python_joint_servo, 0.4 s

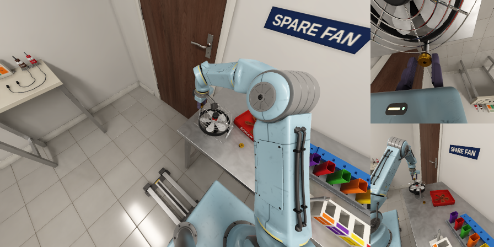R joints -44 44 19 81 -34 68 -41, 392 491 132, -1 0 -100, -100 0 1, 32. Torso joints 485. Camera -7 233 661, 42 38 -83, 67 -74 0
arm.servo_j([-0.775, 0.763, 0.338, 1.417, -0.586, 1.183, -0.724])
arm.gripper.move(0.032)
torso.move(0.485)

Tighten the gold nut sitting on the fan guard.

arm.servo_j([-0.648, 0.781, 0.524, 1.447, -0.747, 1.204, -1.503])
